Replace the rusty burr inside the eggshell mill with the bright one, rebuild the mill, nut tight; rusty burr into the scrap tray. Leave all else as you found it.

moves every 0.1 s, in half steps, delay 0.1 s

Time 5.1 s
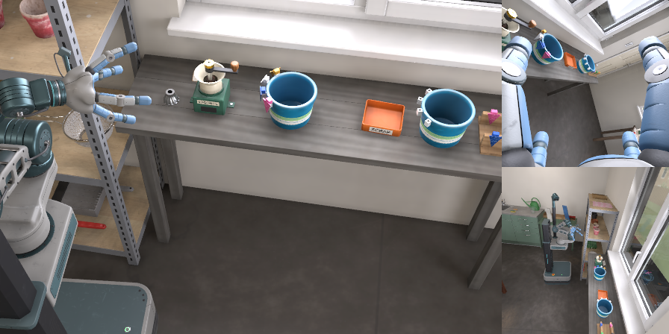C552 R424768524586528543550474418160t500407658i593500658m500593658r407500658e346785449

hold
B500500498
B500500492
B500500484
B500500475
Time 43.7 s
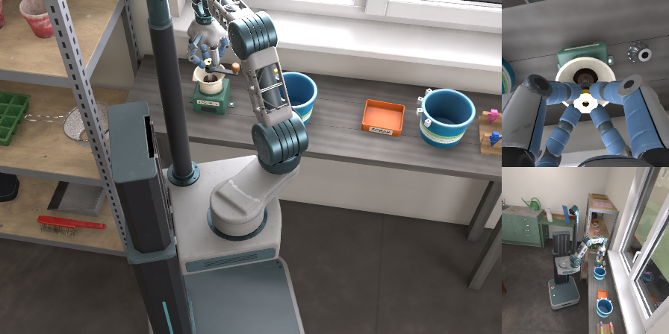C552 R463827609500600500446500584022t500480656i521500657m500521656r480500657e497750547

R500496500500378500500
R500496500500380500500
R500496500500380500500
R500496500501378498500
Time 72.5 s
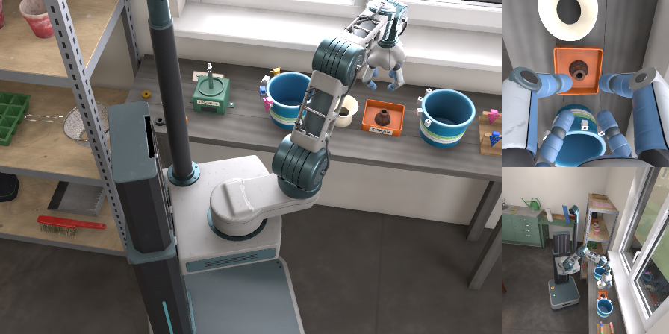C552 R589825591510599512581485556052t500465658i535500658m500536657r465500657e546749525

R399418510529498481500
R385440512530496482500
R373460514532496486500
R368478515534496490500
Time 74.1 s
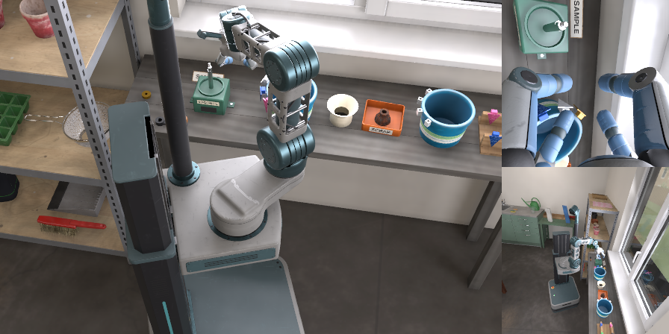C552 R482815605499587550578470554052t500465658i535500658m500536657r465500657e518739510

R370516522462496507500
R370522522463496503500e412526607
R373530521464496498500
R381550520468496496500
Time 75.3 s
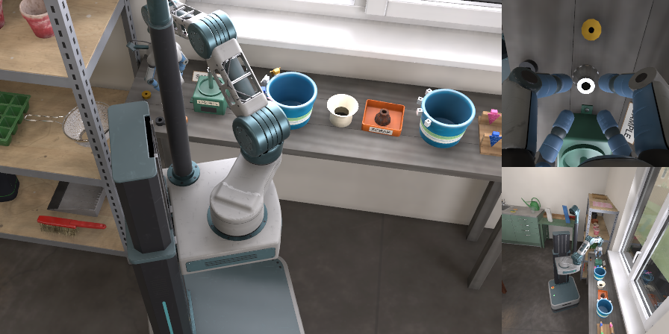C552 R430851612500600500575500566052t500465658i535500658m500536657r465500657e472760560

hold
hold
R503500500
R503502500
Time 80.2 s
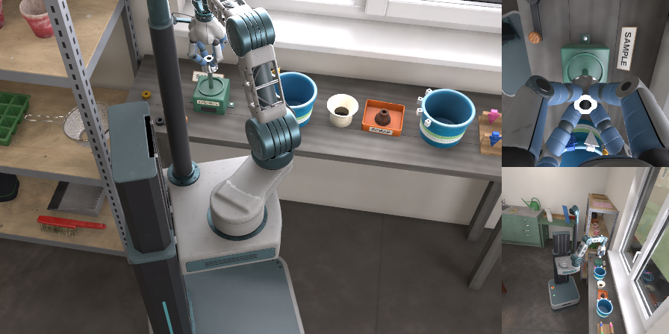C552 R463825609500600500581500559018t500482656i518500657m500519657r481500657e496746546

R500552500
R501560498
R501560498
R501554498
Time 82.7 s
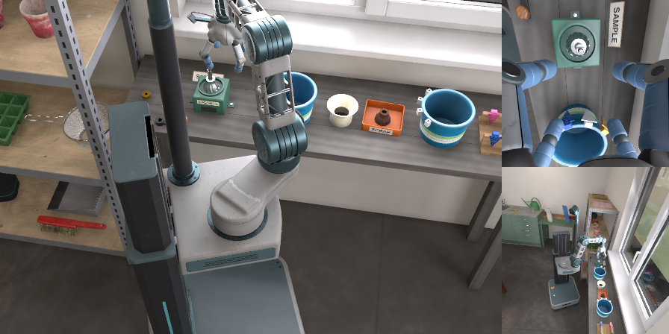C552 R481819607499599515583492556105t500437657i561500658m500561658r439500658e508741531

R630496468553500485500
R627496472544502480500
R628494474531504478500
R628494477510504480500
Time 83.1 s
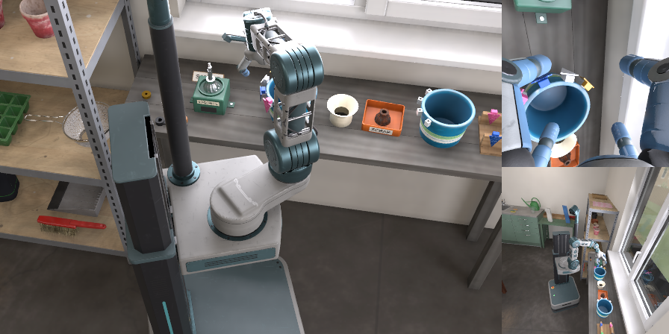C552 R508818601509586550580464548115t500433657i567500658m500567658r433500657e522739504

R628494477492504484500
R629498480474504491500
R627506482460504501500
R623528484452502512500
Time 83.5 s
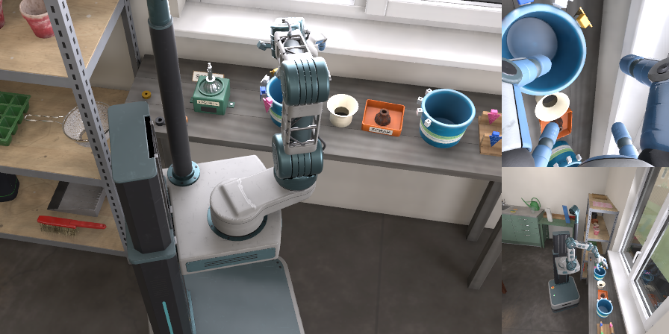C552 R536817597519586547577457548115t500433657i567500658m500567657r433500657e525739498

R614552487449502519500
R594578490455500521500e556534610
R568594492463500520500e561544599
R539592494474500516500
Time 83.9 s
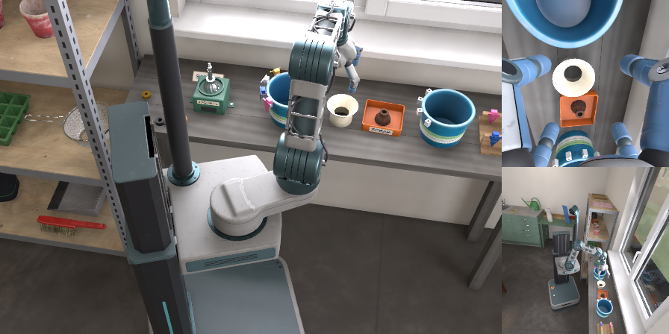C552 R559827593508599513580486558115t500433657i567500658m500567657r433500657e532742518

R520578497486500509500
R506556499495500504500
R503536500
R500518500
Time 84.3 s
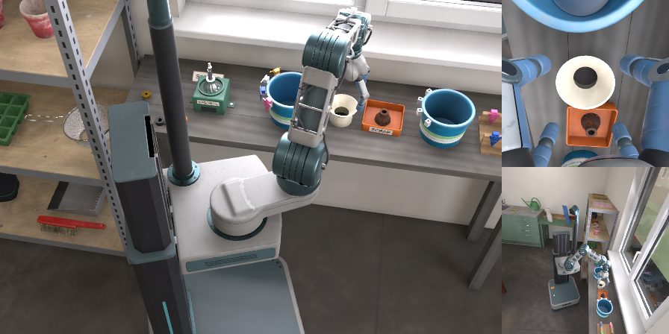C552 R565844592500600500581500559115t500433657i567500658m500567657r433500657e540749531

hold
hold
hold
R500518500
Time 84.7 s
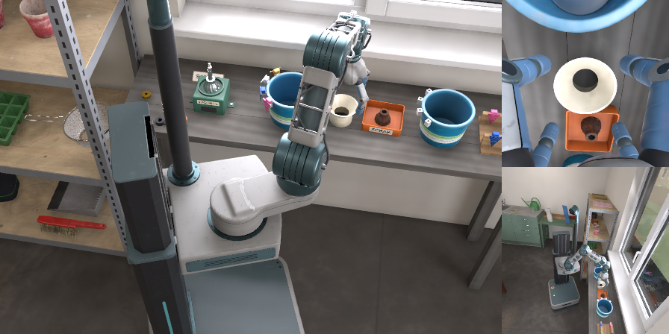C552 R565846592500600500581500559115t500433657i567500658m500567657r433500657e540750531

R500540500
R500556500
R500560500t500506500i494500500m500494500r506500500
R500550500t500512500i488500500m500488500r512500500
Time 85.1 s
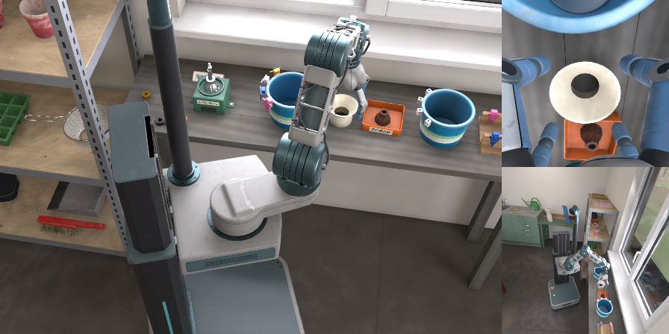C552 R565854592500600500581500559115t500433657i567500658m500567657r433500657e541752534

R500534500t500512500i488500500m500488500r512500500
R498522499t500501500i499500500m500499500r501500500
R498516499t500509499i487500499m500487499r514500499
R500510500t500505500i495500500m500495500r505500500
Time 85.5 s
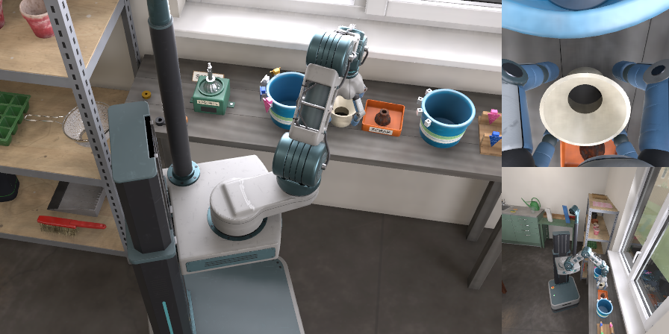C552 R565862592500600500581500559094t500444657i557500658m500557658r443500657e543755537

Rt500512500i488500500m500488500r512500500
Rt500512500i488500500m500488500r512500500
Rt500512500i488500500m500488500r512500500
Rt500512500i488500500m500488500r512500500
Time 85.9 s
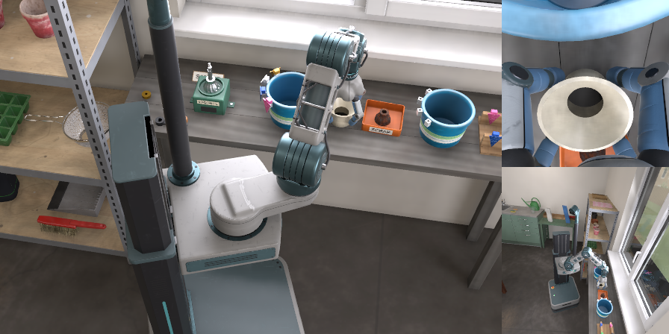C552 R565863592500600500581500559070t500456657i545500658m500545658r455500657e543755538

Rt500505498i490500497m500491497r509500497
Rt500517493i472500488m500471488r528500488
Rt500529485i455500474m500455474r545500474
Rt500532483i452500470m500452470r548500470
Rt500530485m500453471r547500471
Ri454500471
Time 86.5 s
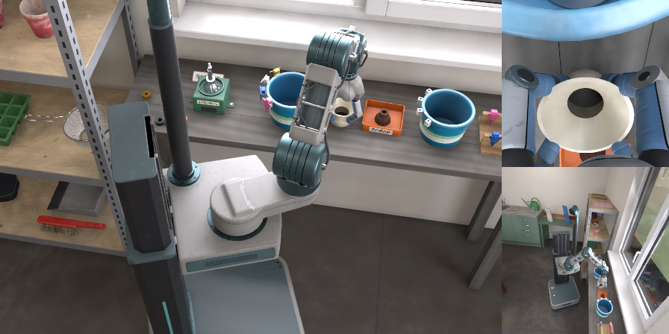C552 R565863592500600500581500559052t500465655i536500656m500536656r464500656e543755538

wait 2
R500480500
R500458500
R494424501
R489396502
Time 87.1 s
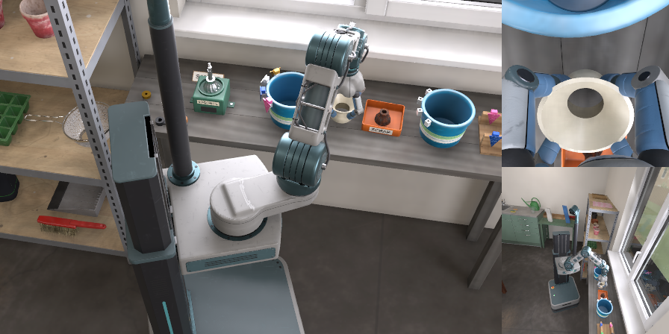C552 R565857592500600500581500559052t500465655i536500656m500536656r464500656e542754536

R475376504
R461372506
R437380511
R418392514
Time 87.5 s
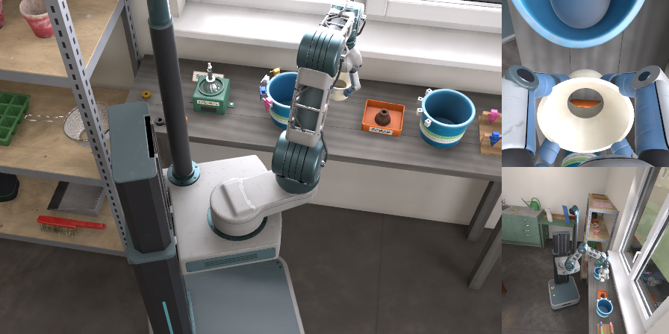C552 R558832593500600501581499559052t500465655i536500656m500536656r464500656e536746528

R398412517
R383430521
R372454523
R366470524
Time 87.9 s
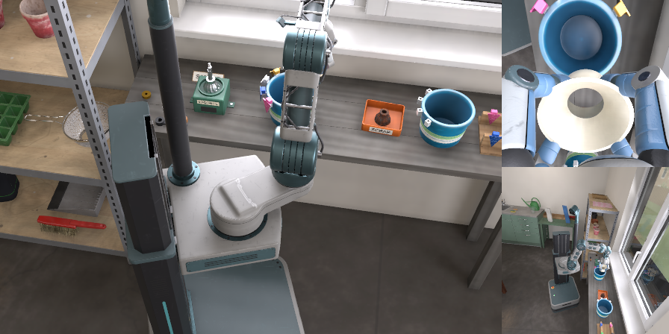C552 R536815597500600501581499559052t500465655i536500656m500536656r464500656e527742525

R363486524
R362496526
R363500524
R365502523
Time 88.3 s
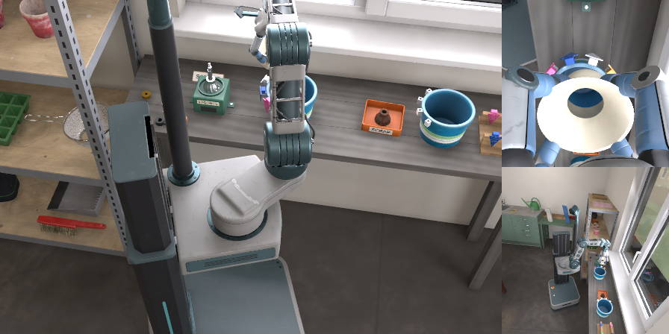C552 R507812602501600500581500559052t500465655i536500656m500536656r464500656e517741529

R365502523
R366504524e447514545
R373508524
R387516519
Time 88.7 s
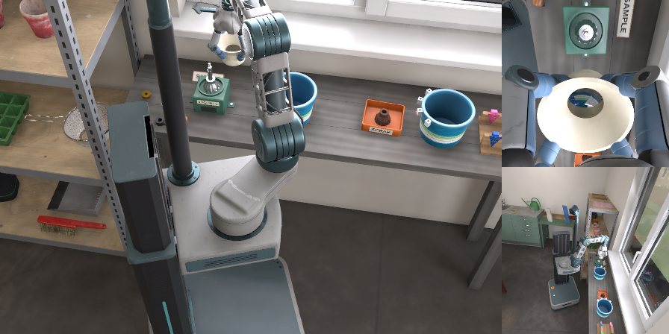C552 R478813607501600500581500559052t500465655i536500656m500536656r464500656e505743538

R421536514
R455558507
R483572503
R497576500
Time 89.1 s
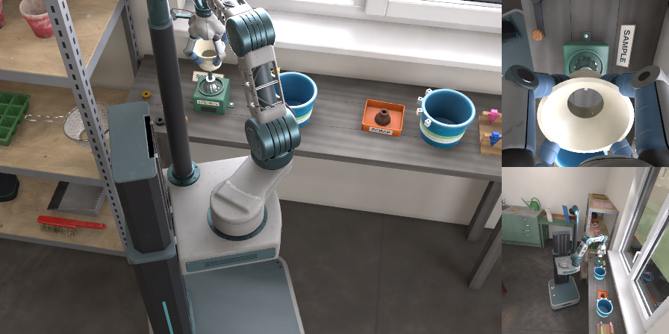C552 R463822609501600500581500559052t500465655i536500656m500536656r464500656e496746545

R503562500
R503538500
R501518498
hold
